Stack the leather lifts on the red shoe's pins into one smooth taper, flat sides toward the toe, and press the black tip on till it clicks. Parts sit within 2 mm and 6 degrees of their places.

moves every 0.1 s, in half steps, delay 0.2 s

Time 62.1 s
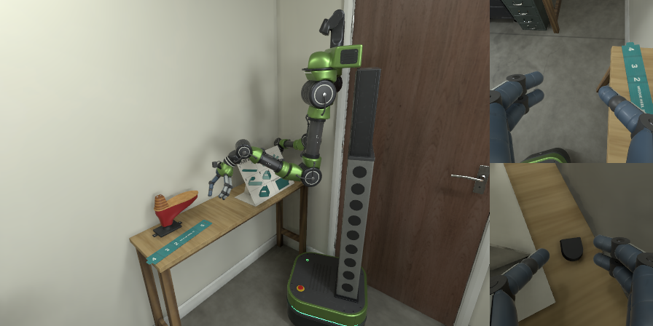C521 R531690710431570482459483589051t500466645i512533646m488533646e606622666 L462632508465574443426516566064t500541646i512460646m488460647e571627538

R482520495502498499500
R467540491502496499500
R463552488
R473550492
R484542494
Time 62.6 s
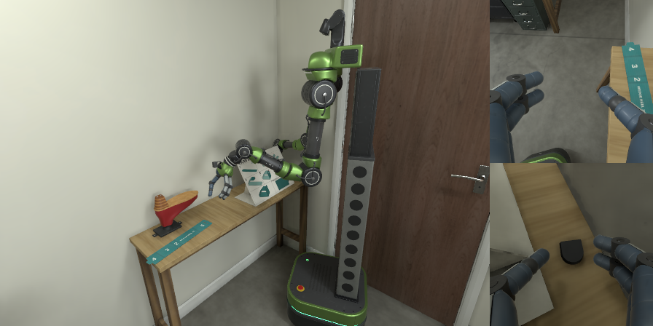C521 R529693709432571481457483589051t500466645i512533646m488533646e604622667 L462632508465574443426516566064t500541646i512460646m488460647e571627538

R493530497
R499516498
hold
hold
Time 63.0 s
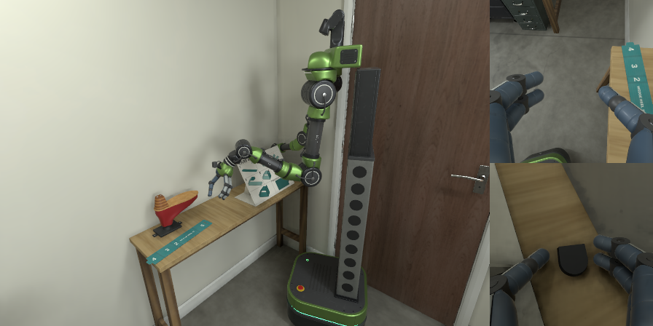C521 R525701709432571481457483588051t500466645i512533646m488533646e599619672 L462632508465574443426516566064t500541646i512460646m488460647e571627538

hold
hold
R502502499499500498500t500504500i500496500m500496500
R502504499496500498500t500511500i500488500m500488500
Rt500511500
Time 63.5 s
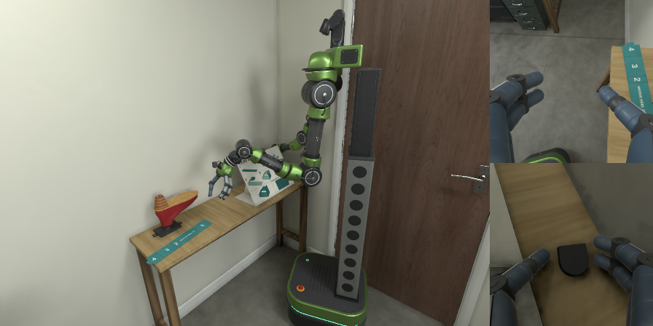C521 R525702709432571480457483589050t500466645i512533646m488533646e599619672 L462632508465574443426516566064t500541646i512460646m488460647e571627538

R501502502t500511500i500488500m500488500
Rt500501500i500499500m500499500
Rt500503499i500499499m500498499
R502500499t500506497i500498498m500496498
